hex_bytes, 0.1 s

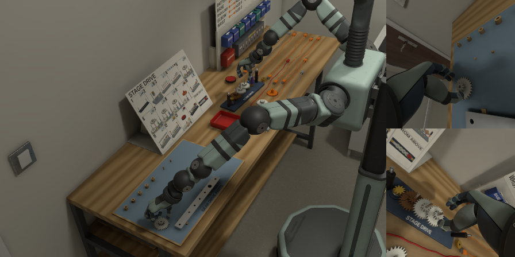R 175 1096 1782, 1 100 0, -72 1 69, 36, tips 13 15 104, 20 64 105, 5 64 105, -8 34 55. L -190 1156 992, 0 100 -1, 100 0 5, 40, tips 12 -13 104, 20 -65 105, 5 -66 105, -9 -34 55. Base. Camera 1203, -4 62 79, 100 7 0

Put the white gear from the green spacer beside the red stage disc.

80180C81D8008008008E5800800800800800800800800800800800800800800800800800800822800800800800800800800800800800800800800800800
